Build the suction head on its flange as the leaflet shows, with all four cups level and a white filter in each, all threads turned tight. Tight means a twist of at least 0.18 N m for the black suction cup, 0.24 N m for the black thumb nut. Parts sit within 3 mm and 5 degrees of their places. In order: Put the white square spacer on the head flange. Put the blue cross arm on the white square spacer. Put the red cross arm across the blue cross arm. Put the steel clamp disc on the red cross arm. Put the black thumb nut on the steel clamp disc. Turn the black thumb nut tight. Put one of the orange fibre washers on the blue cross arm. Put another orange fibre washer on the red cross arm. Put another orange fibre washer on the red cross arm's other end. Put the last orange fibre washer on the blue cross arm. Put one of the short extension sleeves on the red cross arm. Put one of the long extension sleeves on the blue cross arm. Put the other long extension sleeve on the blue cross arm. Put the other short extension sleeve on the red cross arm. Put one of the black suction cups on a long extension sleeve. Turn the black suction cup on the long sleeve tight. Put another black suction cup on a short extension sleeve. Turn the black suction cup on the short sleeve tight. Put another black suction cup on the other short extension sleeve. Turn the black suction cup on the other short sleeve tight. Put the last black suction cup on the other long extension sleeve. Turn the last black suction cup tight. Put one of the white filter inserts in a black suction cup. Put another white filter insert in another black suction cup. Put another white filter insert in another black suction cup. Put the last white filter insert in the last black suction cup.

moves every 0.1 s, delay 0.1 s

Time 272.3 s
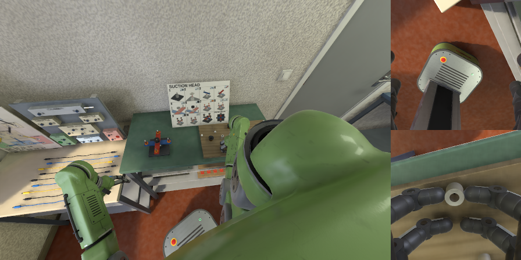C552 R554682353500600500400500508018t518482631i518516631m482511631r482489631e538634280 L405669287500600500544500590126t518574647i518426647m482426647r482574647e447625225 E465552

Rm500495500r500505500
Rt500503499i500497499m500499499r500501499
Rt500506498i500494497m500496497r500504497
Rt500507500i500495500m500497500r500503500
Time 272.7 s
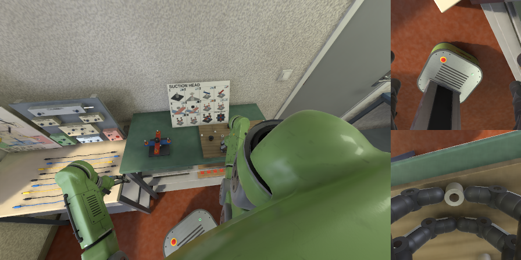C552 R554682353500600500400500508017t518482631i518515631m482507631r482493631e538634280 L405669287500600500544500590126t518574647i518426647m482426647r482574647e447625225 E465552

Rt500502500i500499500m500498500r500502500
Rt500503498i500495497m500495497r500505497
Rt500504497i500491495m500492495r500508495
Rt500505497i500491495m500492495r500508495
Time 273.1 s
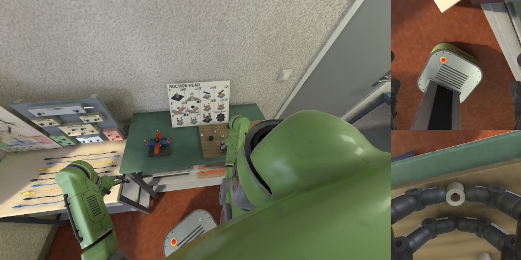C552 R554682353500600500400500508013t518485631i518515631m482506631r482494631e538634280 L405669287500600500544500590126t518574647i518426647m482426647r482574647e447625225 E465552

Rt500506497i500490496m500491495r500509495
Ri500491496
hold
hold
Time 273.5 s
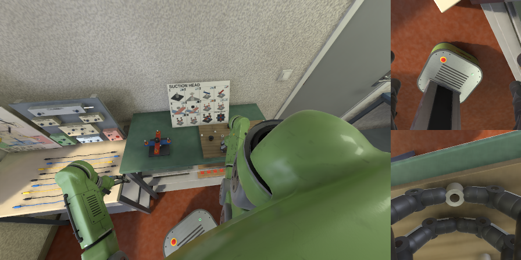C552 R554682353500600500400500508012t518486630i518513630m482506630r482494630e538634280 L405669287500600500544500590126t518574647i518426647m482426647r482574647e447625225 E465552

R499492499
R495483498
R482478498
R469477497500499500500
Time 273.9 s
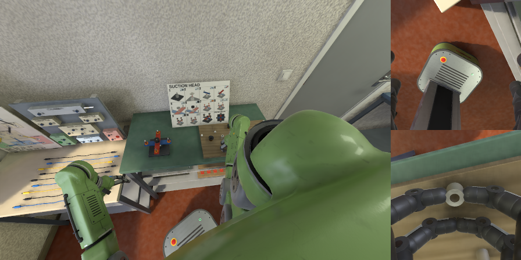C552 R554679353500600500400500508012t518486630i518513630m482506630r482494630e537633280 L405669287500600500544500590126t518574647i518426647m482426647r482574647e447625225 E465552

R457479497
R451483497
R449488497499499501500
R449489497
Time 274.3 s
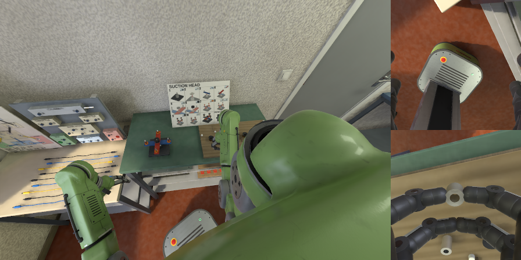C552 R538671352501600500400501507012t518486630i518513630m482506630r482494630e536630279 L405669287500600500544500590126t518574647i518426647m482426647r482574647e447625225 E465552

R448490497500499501500
R447491497
R447492497500499501500
R447491497
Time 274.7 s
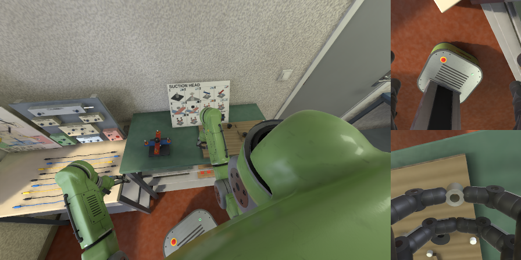C552 R516667351501600500400501506012t518486630i518513630m482506630r482494630e533629280 L405669287500600500544500590126t518574647i518426647m482426647r482574647e447625225 E465552

R447490497500499501500
R448491497
R448491497500499501500
R448491497500499501500
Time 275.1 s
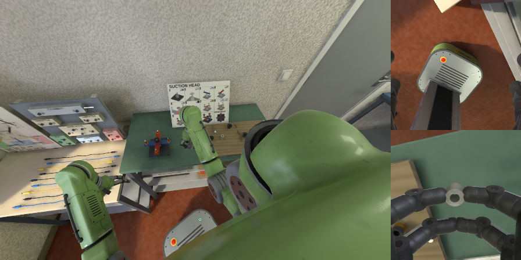C552 R494663350501600500400501505012t518486630i518513630m482506630r482494630e527627286 L405669287500600500544500590126t518574647i518426647m482426647r482574647e447625225 E465552

R447491497
R448491497500499501500
R448491497
R448492497500499501500
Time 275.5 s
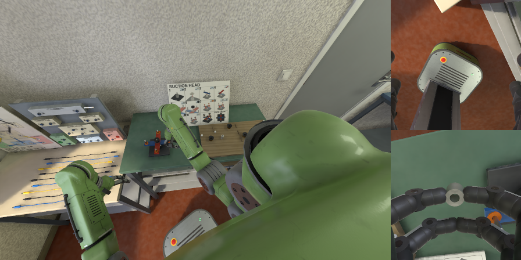C552 R473660349501600500400501503012t518486630i518513630m482506630r482494630e517625293 L405669287500600500544500590126t518574647i518426647m482426647r482574647e447625225 E465552

R449494497500499501500
R452497498
R464502498500499502500
R478506499
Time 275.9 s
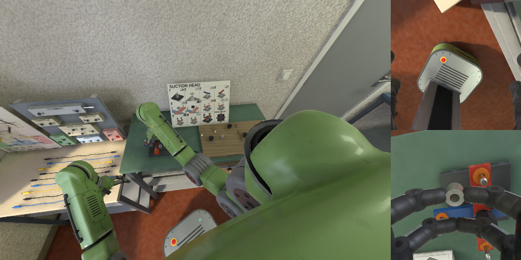C552 R452658348501600500400501502012t518486630i518513630m482506630r482494630e504622299 L405669287500600500544500590126t518574647i518426647m482426647r482574647e447625225 E465552

R491505499
hold
hold
hold
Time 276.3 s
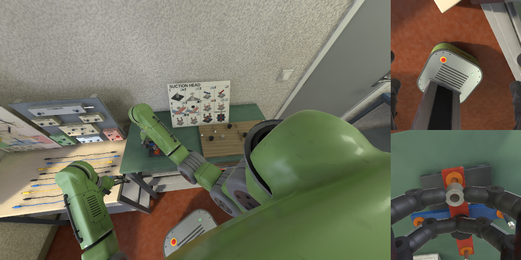C552 R446660348500600500400500502012t518486630i518513630m482506630r482494630e501624300 L405669287500600500544500590126t518574647i518426647m482426647r482574647e447625224 E465552

hold
hold
R501500500
R501502500
R501506500
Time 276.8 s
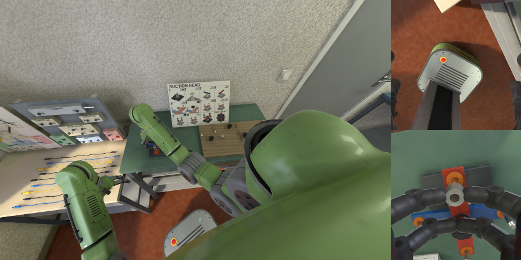C552 R446660348500600500400500502012t518486630i518513630m482506630r482494630e501624300 L405669287500600500544500590126t518574647i518426647m482426647r482574647e447625225 E465552

R501509499
R501510499
R501510499
R501509499
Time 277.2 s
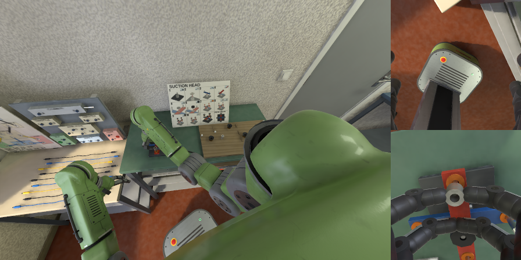C552 R446664348500600500400500502012t518486630i518513630m482506630r482494630e501626300 L405669287500600500544500590126t518574647i518426647m482426647r482574647e447625225 E465552

R501509499
R501507500
R501505499
hold
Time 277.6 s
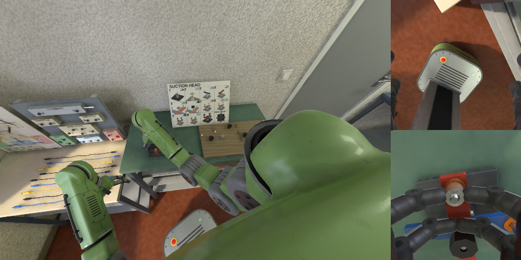C552 R446667348500600500400500502012t518486630i518513630m482506630r482494630e501628300 L405669287500600500544500590126t518574647i518426647m482426647r482574647e447625225 E465552

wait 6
Rt500503499i500495499m500495498r500505498
Rt500499500i500499500m500499500r500501500
Ri500501500m500501500r500499500
Rt500498499i500502499m500502499r500498499
Ri500502499m500502499r500498499
Rt500497500i500503500m500503500r500497500
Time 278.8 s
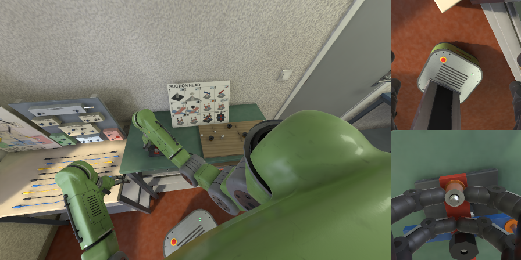C552 R446668348500600500400500502016t518483630i518515630m482508630r482493630e501629300 L405669287500600500544500590126t518574647i518426647m482426647r482574647e447625225 E465552

R501499500t500495500i500506500m500510500r500490500
Rt500497500i500504500m500510500r500490500
Rt500500501i500501500r500492500
hold
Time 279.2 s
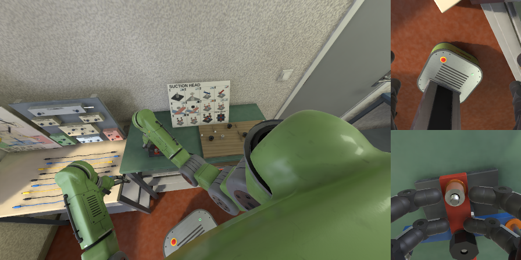C552 R446668348500600500400500502025t518479630i518520630m482517630r482484630e501629300 L405669287500600500544500590126t518574647i518426647m482426647r482574647e447625225 E465552

hold
hold
hold
R501489499
R501480499
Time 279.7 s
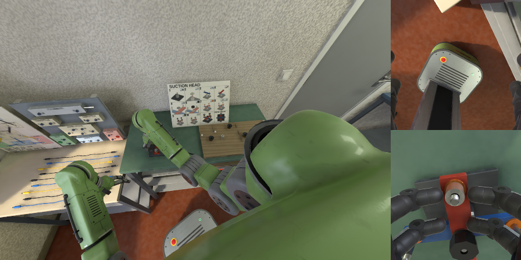C552 R446668348500600500400500502022t518481631i518519630m482519630r482481630e501629300 L405669287500600500544500590126t518574647i518426647m482426647r482574647e447625225 E465552

R504476500
R509479502500499499500t501498499i500502500m500502500r500498500
R522484507500498499500
R536490511500497500500t500499500
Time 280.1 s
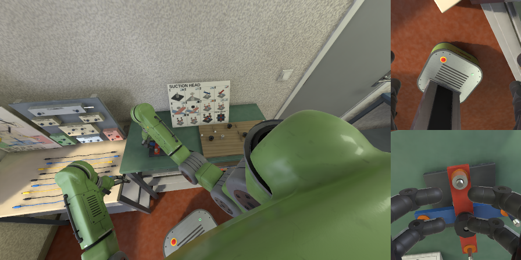C552 R448659349500600500400500501024t518480630i518520630m482520630r482480630e501624300 L405669287500600500544500590126t518574647i518426647m482426647r482574647e447625225 E465552

R547497514500496500500
R552501516500495500500
R554504516500495499500
R554506517500496499500
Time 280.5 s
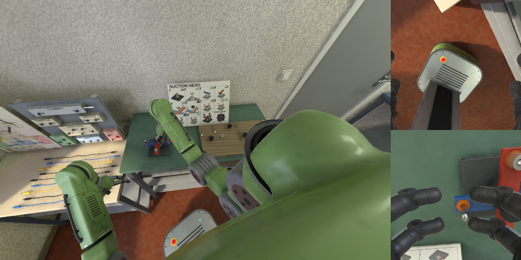C552 R467658355499600500400499495026t518479631i518521630m482521630r482479631e511623299 L405669287500600500544500590126t518574647i518426647m482426647r482574647e447625225 E465552

R553507516500496499500
R552507516500495499500
R553507517500495499500
R552507516500496499500
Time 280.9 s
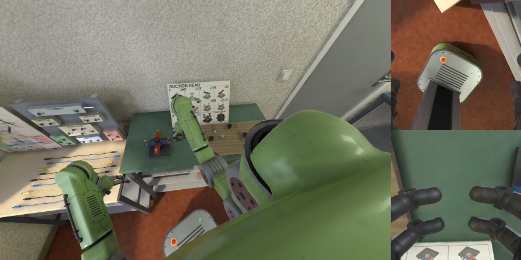C552 R489661362499600500401499488026t518479631i518521630m482521630r482479631e521625298 L405669287500600500544500590126t518574647i518426647m482426647r482574647e447625225 E465552

R553506516500496499500
R553506516500495499500
R552506516501495499500
R552506516501496499500
